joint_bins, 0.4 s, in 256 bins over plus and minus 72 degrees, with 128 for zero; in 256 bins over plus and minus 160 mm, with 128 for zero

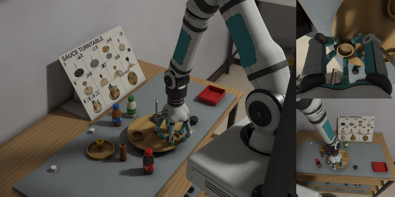R joints 8 33 129 0 18 51, 442 -56 65, 0 0 -100, 52 -85 0, 58, tips 0 -37 146, 35 -12 146, 21 30 146, -21 29 146, -35 -11 146. Torso joints 748. Base. Camera -256 758 931, 60 -58 -55, -70 -72 0

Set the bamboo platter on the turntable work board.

128 128 128 128 128 128 77 128 133 128 124 129 128 126 125 128 130 125 128 132 129 128 128 128 128 128
